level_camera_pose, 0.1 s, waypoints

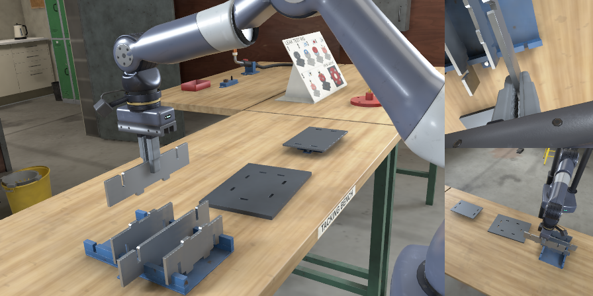R -160 305 805, 0 100 0, -84 1 54, 6. Base. Camera 440, -2 32 95, 100 6 0
R460576451500600500416501554006 B500500500

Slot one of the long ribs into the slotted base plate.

R469576461501600499417501556000 B500501500
